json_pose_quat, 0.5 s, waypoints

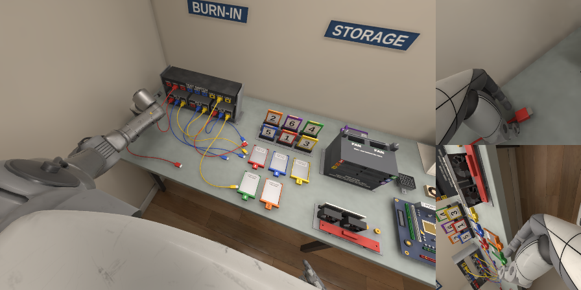R 229 -223 89, 62 71 31, 49 -4 -87, 9, tips 16 33 135, 16 68 135, 7 47 80, -11 44 71. L 619 653 28, 10 -2 -99, -17 -99 0, 14, tips 15 -29 134, 16 -73 135, 7 -47 80, -11 -44 72. Base. Head 22 55. Camera 118 29 756, 53 21 -82, 38 -93 0
{"right": {"position": [0.229, -0.223, 0.089], "rotation": [0.687, -0.578, 0.092, -0.431], "gripper": 0.009, "thumb": [0.016, 0.033, 0.135], "index": [0.016, 0.068, 0.135], "middle": [0.007, 0.047, 0.080], "ring": [-0.011, 0.044, 0.071]}, "left": {"position": [0.619, 0.653, 0.028], "rotation": [0.004, 0.995, -0.084, 0.052], "gripper": 0.014, "thumb": [0.015, -0.029, 0.134], "index": [0.016, -0.073, 0.135], "middle": [0.007, -0.047, 0.080], "ring": [-0.011, -0.044, 0.072]}, "base": [0.000, 0.000, 0.000], "head": [0.385, 0.959]}

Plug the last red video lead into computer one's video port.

{"right": {"position": [0.230, -0.223, 0.089], "thumb": [0.015, 0.032, 0.134]}, "left": {"position": [0.628, 0.653, 0.012], "rotation": [0.006, 0.991, -0.120, 0.052], "thumb": [0.016, -0.030, 0.134]}}
